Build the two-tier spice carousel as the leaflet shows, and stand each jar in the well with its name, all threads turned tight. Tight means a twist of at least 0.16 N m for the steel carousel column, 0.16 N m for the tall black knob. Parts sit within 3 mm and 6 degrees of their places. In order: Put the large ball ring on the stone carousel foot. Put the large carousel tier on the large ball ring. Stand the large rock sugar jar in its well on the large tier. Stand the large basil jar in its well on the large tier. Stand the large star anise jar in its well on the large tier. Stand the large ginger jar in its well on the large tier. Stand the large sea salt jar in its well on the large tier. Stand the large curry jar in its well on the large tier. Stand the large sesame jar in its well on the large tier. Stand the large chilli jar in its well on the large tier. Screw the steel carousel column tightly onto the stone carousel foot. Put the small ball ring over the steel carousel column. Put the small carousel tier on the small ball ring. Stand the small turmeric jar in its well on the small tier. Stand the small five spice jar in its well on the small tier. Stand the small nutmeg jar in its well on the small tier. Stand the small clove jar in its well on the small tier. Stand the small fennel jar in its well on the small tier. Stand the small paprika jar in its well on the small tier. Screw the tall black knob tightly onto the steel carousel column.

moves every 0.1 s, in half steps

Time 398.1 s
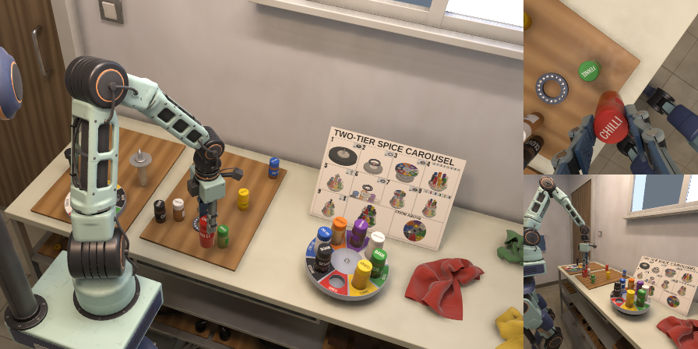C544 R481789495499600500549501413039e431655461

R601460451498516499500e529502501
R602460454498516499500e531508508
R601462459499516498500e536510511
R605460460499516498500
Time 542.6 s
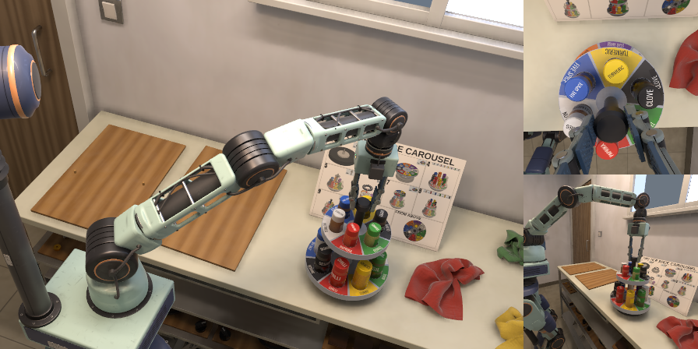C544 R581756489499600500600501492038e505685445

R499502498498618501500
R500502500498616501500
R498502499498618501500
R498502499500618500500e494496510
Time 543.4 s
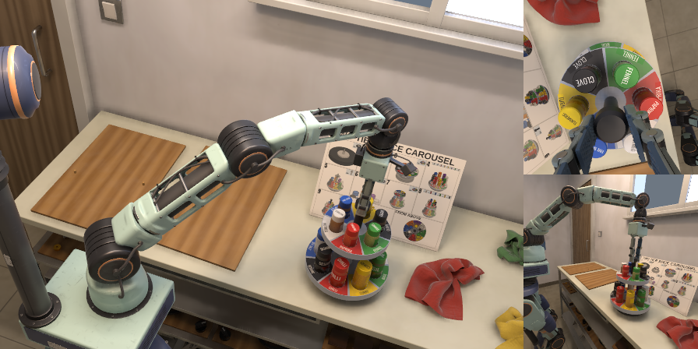C544 R581756488499600501458500409038e502684451

R498502501498616501500
R499502502498616501500
R499502502498616501500
R499502502498616501500e495500512
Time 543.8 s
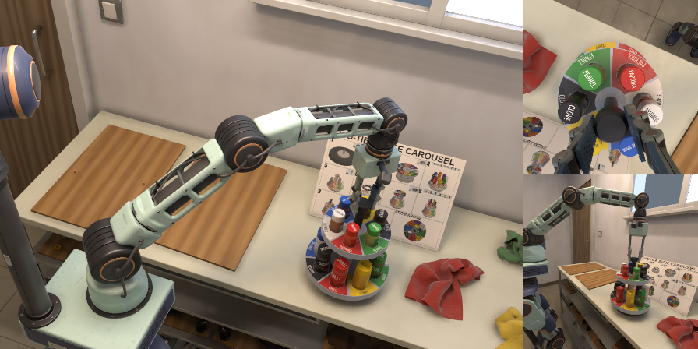C544 R581756488499600500406500466038e500683455

R499502502500616500500
R501502502500620500500
R501502502500612500500
R501502502500580500500
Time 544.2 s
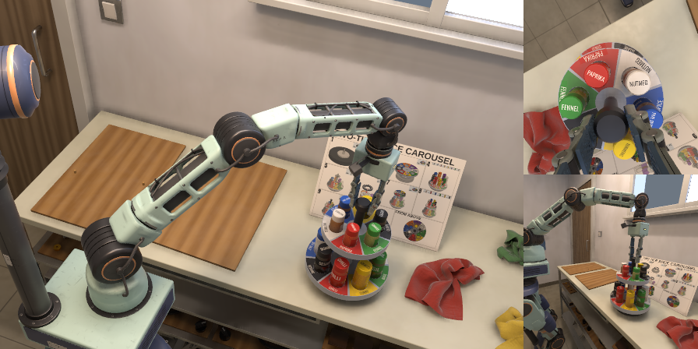C544 R581756488499600500420499560038e499683458

R501502502500552500500
R501502502500538500500
R501502502500536500500
R501502502500536500500
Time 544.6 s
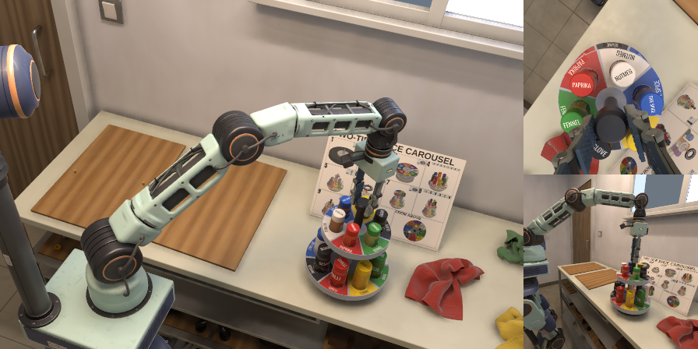C544 R581756488499600500445499583038e498684459

R501504502500536500500e496506516
R501502502500528500500e492510525
hold
hold
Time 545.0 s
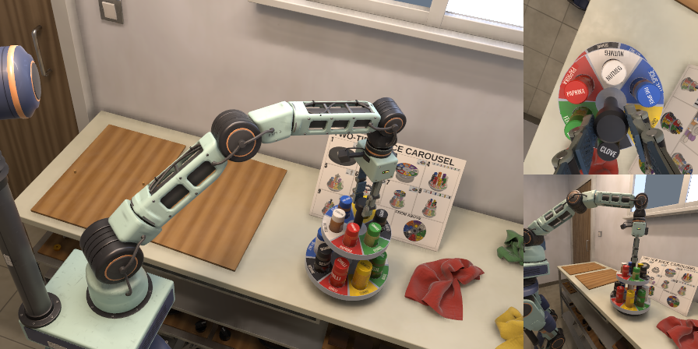C544 R581756489499600500462500592038e497685463

hold
R502502501500500500513
hold
hold
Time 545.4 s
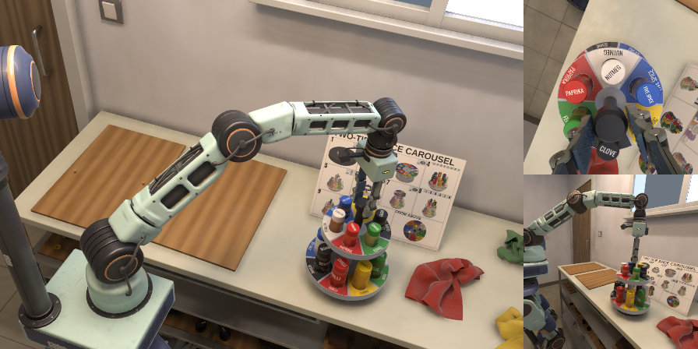C544 R581756489499600500462499593047e497685463

hold
R499500498500472500500
R499500498500426500500
R500500500500392500500
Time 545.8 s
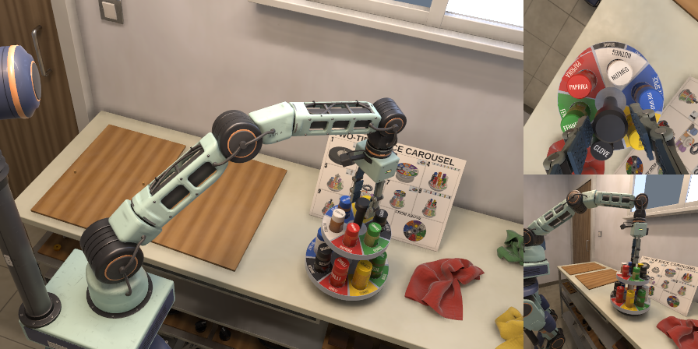C544 R581756489499600500440499580051e498685462

R500498500500382500500
R500498500500384500500
R500500500500384500500
R500500500500382500500
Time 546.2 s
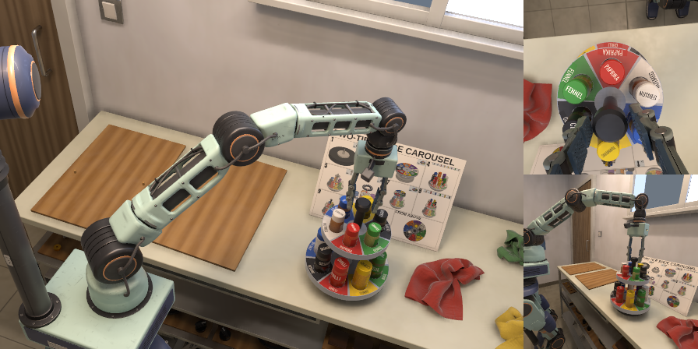C544 R581756489500600500400500503051e498684459

R500500500500380500500
R500500500501382502500
R500500500501382502500
R502502499501384502500
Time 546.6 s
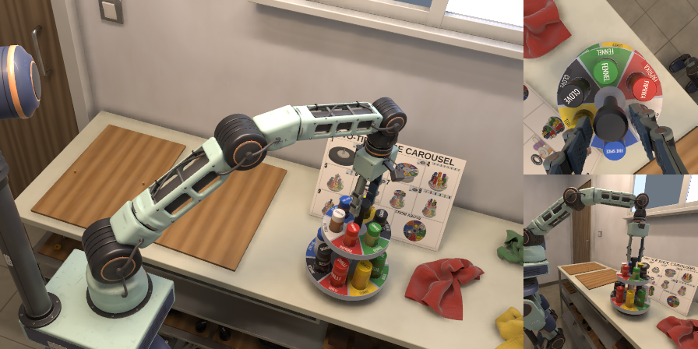C544 R581756489499600500436499424051e500684456

R500500500500382500500
R500500500500382500500
R500500500500382500500
R499502498501380502500
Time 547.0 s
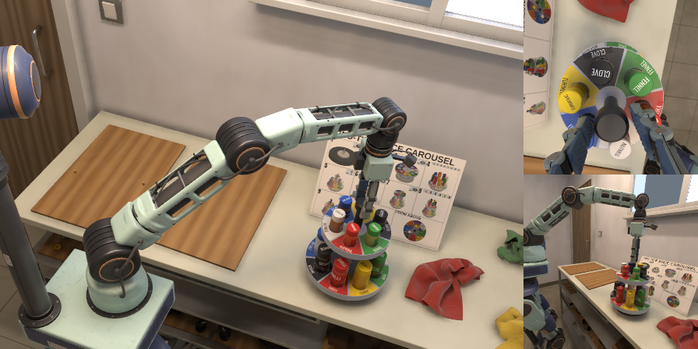C544 R581756489500600500520500402051e501683453

R500500500501382502500
R500500500500384500500
R500500500500384500500
R500500500501382502500e511504479
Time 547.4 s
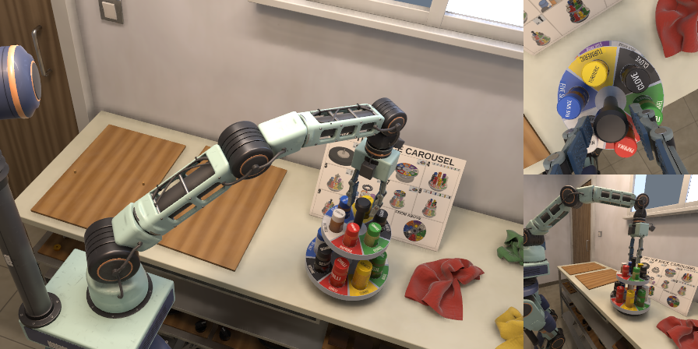C544 R581756489500600500589500455051e502684449

R500500500501382502500
R500500500500382500500
R498500501500382500500
R500500500500382500500
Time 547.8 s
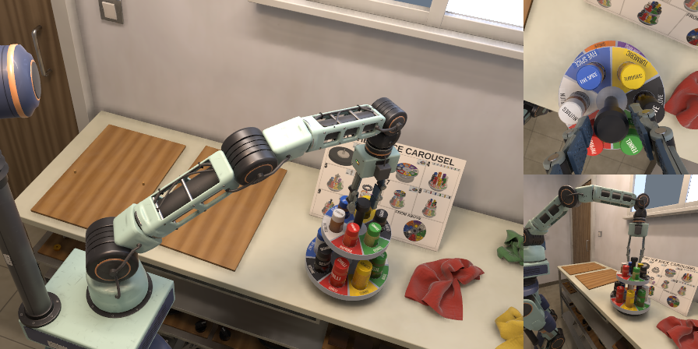C544 R581756489499600500591501542051e505684446

R502502499500384500500
R500502500501384502500
R500500500501384502500
R500500500500384500500
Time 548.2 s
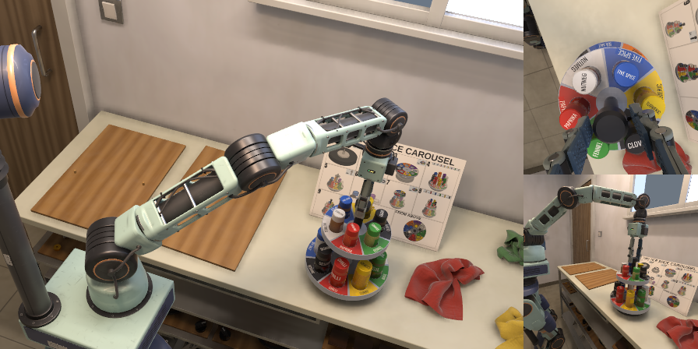C544 R581756489499600500524501597051e506686443

R500500500500382500500
R501500502500408500481
R502500499500456500500
hold
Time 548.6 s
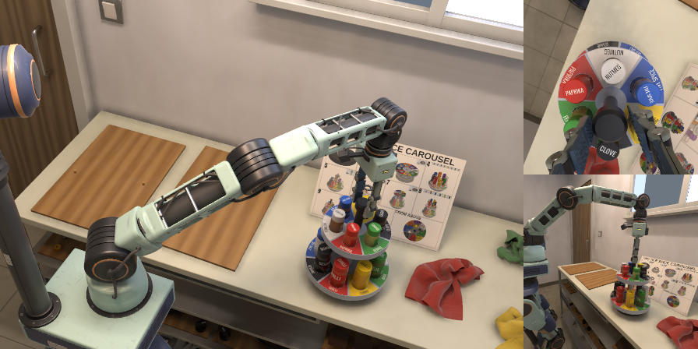C544 R581756489500600499462500593048e507687441

hold
hold
hold
R498500501500528500500
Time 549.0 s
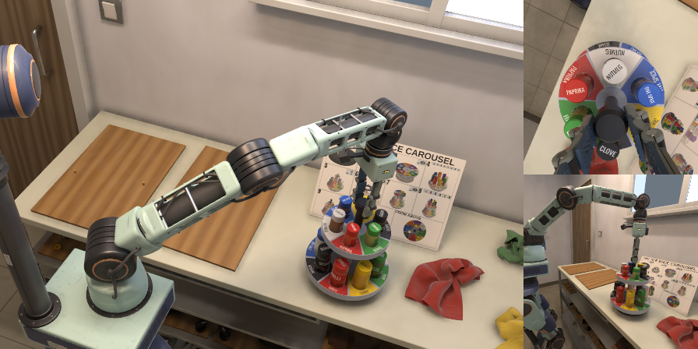C544 R581756489500600499463500593038e507687441

R498500501500576500500e499500502
R500500500500608500500
R500500500500616500500
R498500501499618498500
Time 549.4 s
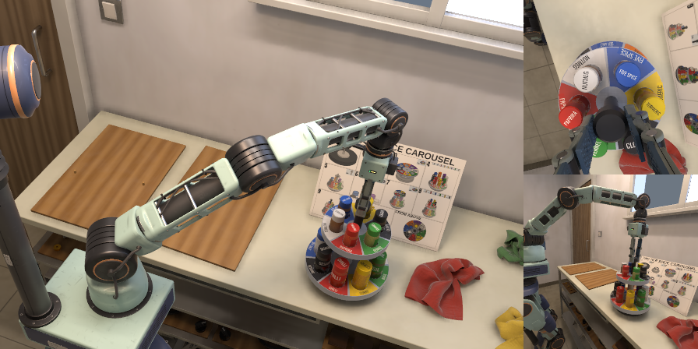C544 R581756489499600500540501591038e507686443

R498500501499618498500
R501500502500620500500
R501500502500616500500
R498500501499618498500
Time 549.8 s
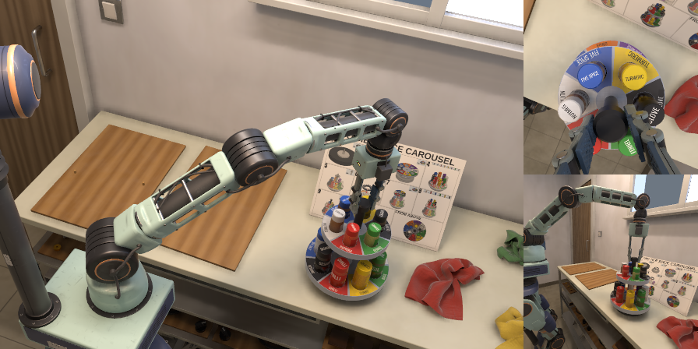C544 R581756488499600500597501525038e505685446

R499500502499620498500
R501500502499616498500
R501500502499616498500
R501500502499616498500
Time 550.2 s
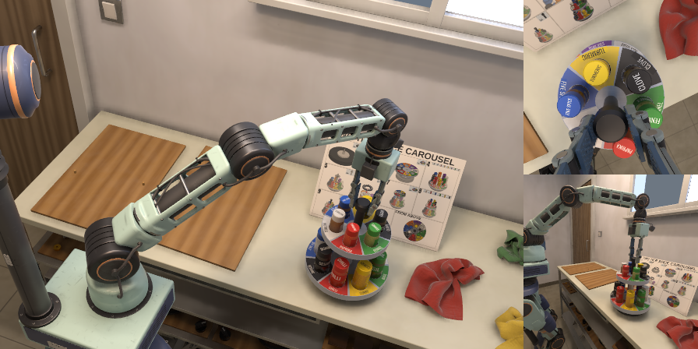C544 R581757489499600500580501440038e503684449

R501500502499618498500
R501500502498618499500
R500500500498618501500
R500500500500618500500
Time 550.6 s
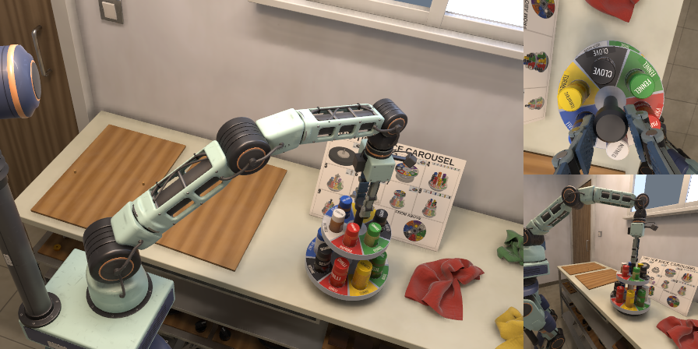C544 R581757489499600501503501400038e501683453

R500500500498620499500e494500510
R500500500498618499500
R500498500500616500500
R500498500500620500500
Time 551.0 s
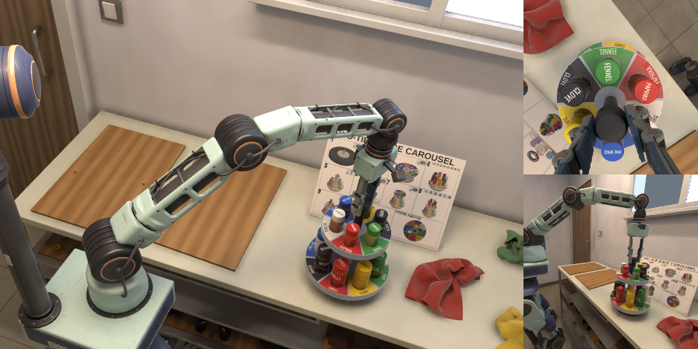C544 R581757489499600500423500436038e500683455

R500498500500618500500
R500498500498616501500
R500498500498618501500
R500498500498618499500
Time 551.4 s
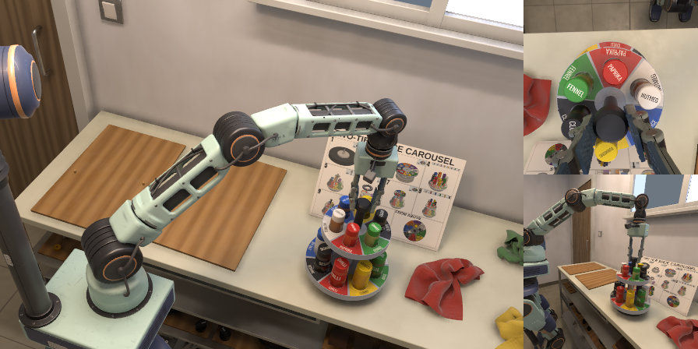C544 R581757489499600500400499508038e499684459

R500498500499620498500
R500498500499616498500
R500498500498616499500
R500498500498590501500
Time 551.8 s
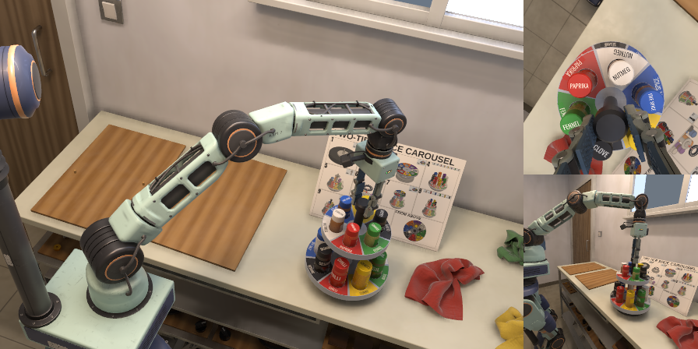C544 R581757489499600500453499588038e497685463

R498498501500540500500
R498498501499510498500
hold
hold
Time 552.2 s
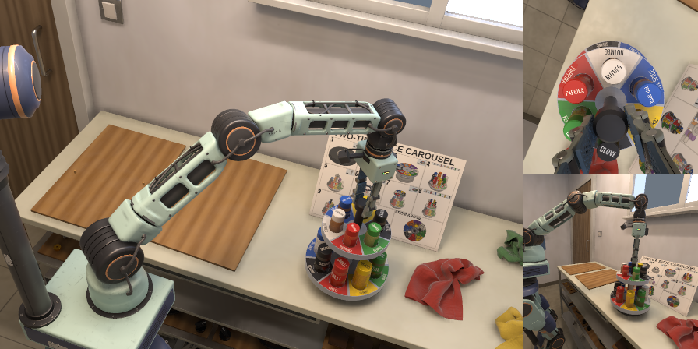C544 R581757489500600500462500592038e497685464

R500498500498500501514
hold
hold
hold
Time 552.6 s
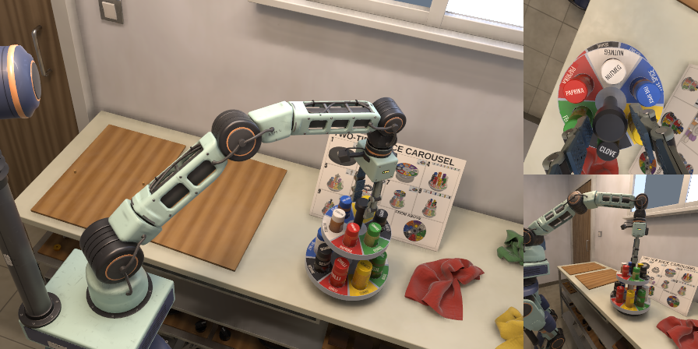C544 R581756489499600500462500592052e497685464

hold
hold
R500500500500474500500
R500500500500426500500
R499500498500394500500
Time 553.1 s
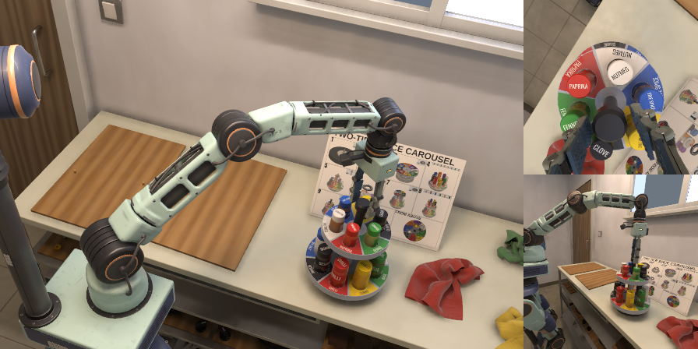C544 R581757489500600499439500579052e497685463

R500500500501384502500
R500500500501382502500
R500502500502382499500
R500500500502382499500
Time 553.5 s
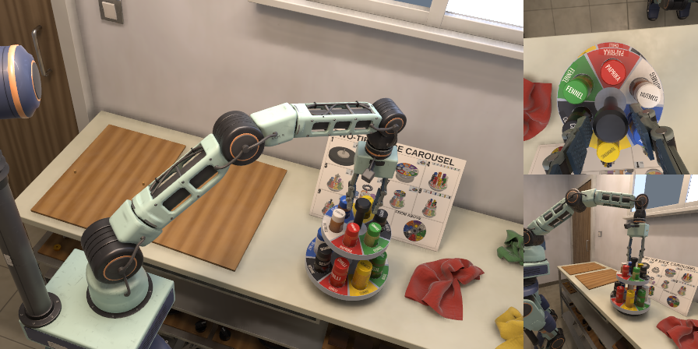C544 R581757489499600500401499513052e498684459

R500498500500384500500
R500500500500384500500
R500500500501382502500
R500500500501382502500e511502479
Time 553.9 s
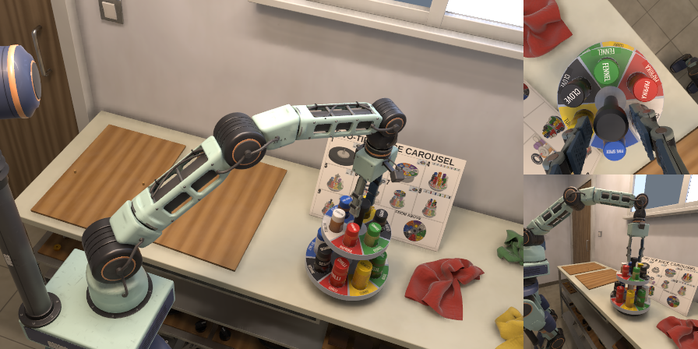C544 R581756489500600500437500423052e500683456

R500502500500384500500
R500500500500382500500
R500500500500384500500
R500502500500384500500
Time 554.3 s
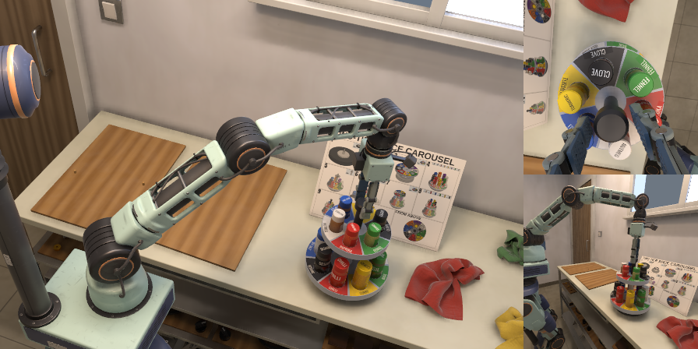C544 R581757489500600500520500402052e501683452

R499500498500382500500
R500498500501384502500
R500500500501382502500
R501502502500382500500
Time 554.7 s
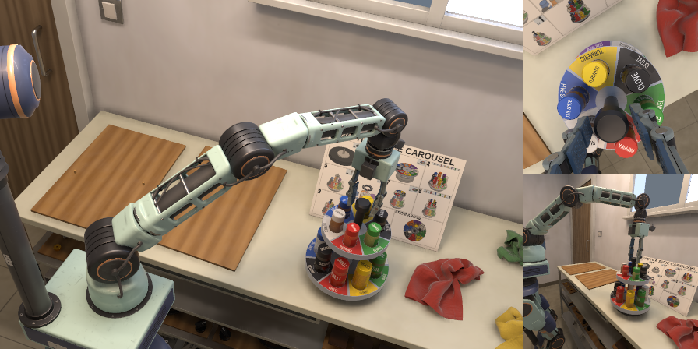C544 R581757489499600500589501455052e503684449

R500500500500382500500
R500500500500384500500
R502500499500382500500e509506479
R500500500500382500500
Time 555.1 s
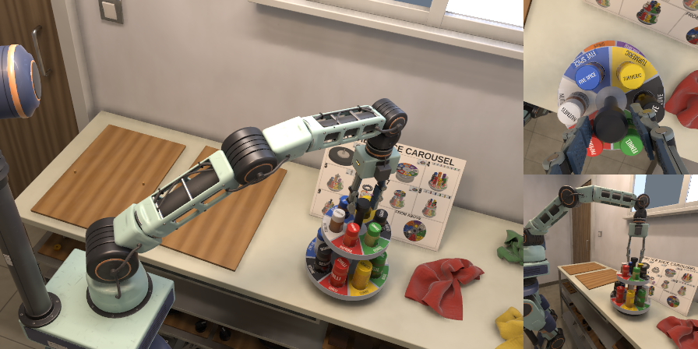C544 R581757489499600500591501541052e505685446

R500500500500382500500
R498500501501382502500
R500500500501382502500
R502500499500382500500
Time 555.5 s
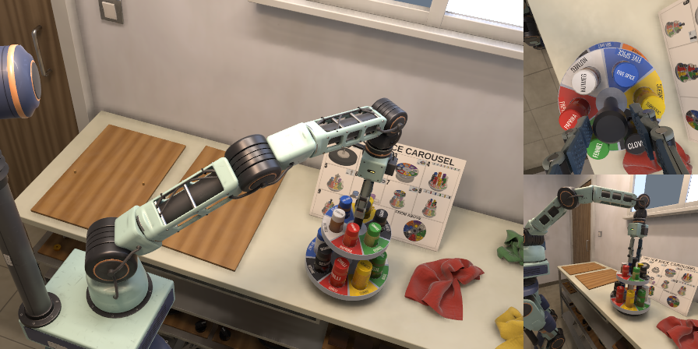C544 R581757489499600500525501597052e507686443

R500500500500380500500
R498500501500408500481
R500502500500458500500
R500500500500490500500
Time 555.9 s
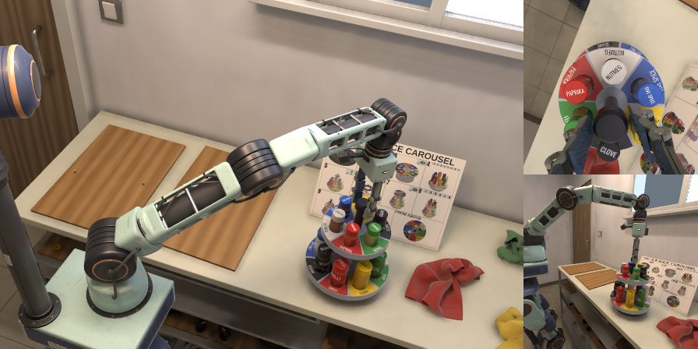C544 R581757489500600499462501592044e507687441

hold
hold
hold
R500500500502528499500
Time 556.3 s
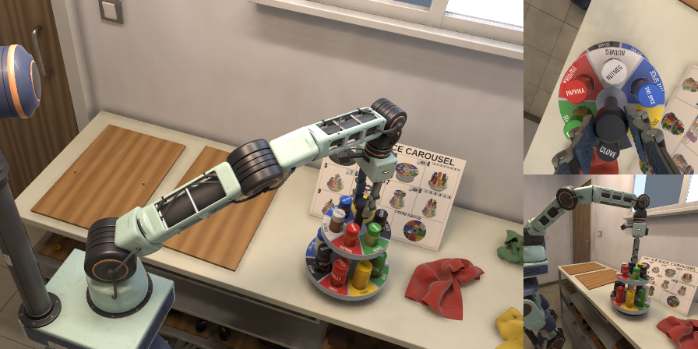C544 R581757489500600499464501593038e507687441

R500500500502574499500
R500500500500606500500
R501500502500618500500
R500500500500616500500
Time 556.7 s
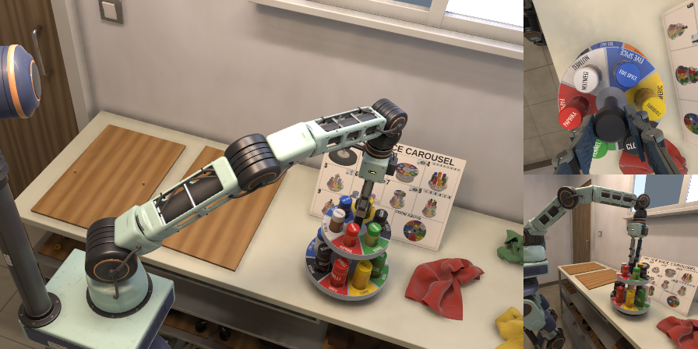C544 R581757489499600500542501591038e506686443

R500500500500618500500e494496508
R500500500499616498500
R500500500499616498500
R501500502500618500500
